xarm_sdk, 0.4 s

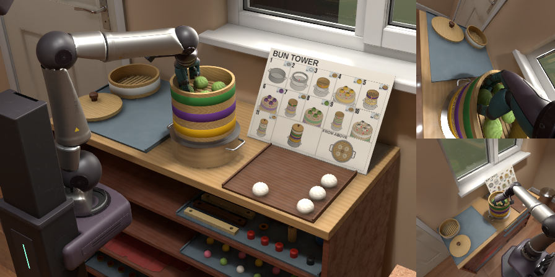R 460 -59 221, 6 -7 -100, 71 71 0, 36, tips 15 20 124, 24 70 125, 7 71 125, -10 42 59, -22 40 53. Base. Camera -808 -1115 1045, 68 52 -52, 59 -81 -5
arm.set_servo_cartesian([460.0, -59.1, 221.3, -179.8, 5.1, 134.9])
arm.set_gripper_position(318)
arm.move_thumb(15.1, 19.7, 124.1)
arm.move_index(23.5, 70.2, 125.2)
arm.move_middle(6.8, 71.0, 125.1)
arm.move_ring(-10.3, 41.8, 58.6)
arm.move_little(-21.6, 40.4, 53.4)
base.move(0.0, 0.0, 0.0)

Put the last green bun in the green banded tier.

arm.set_servo_cartesian([460.3, -58.5, 238.8, -179.8, 5.0, 134.9])
arm.set_gripper_position(520)
arm.move_thumb(14.6, 8.6, 124.2)
arm.move_index(23.6, 83.6, 125.2)
arm.move_middle(6.8, 84.3, 125.2)
arm.move_ring(-10.3, 41.8, 61.1)
arm.move_little(-21.6, 40.4, 55.9)
base.move(0.0, -0.1, 0.0)
